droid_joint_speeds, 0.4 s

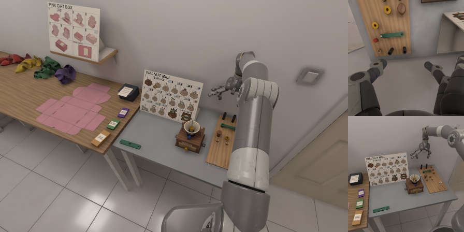R joints 22 64 5 45 -26 84 -100, 772 -244 188, 3 4 -100, 54 84 5, 100, tips 0 -63 176, 30 125 157, 0 60 178, -30 125 157. Torso joints 812. Base. Camera 19 152 900, 67 -4 -74, -6 -100 0

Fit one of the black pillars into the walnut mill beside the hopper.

[0.00, 0.07, 0.01, 0.01, 0.03, -0.10, 0.04, 0.51, 0.000, 0.030, 0.000, 0.000, 0.000, 0.000, 0.000, -0.037, 0.000, 0.000, 0.000, 0.000, 0.000, 0.000, 0.000, 0.000]
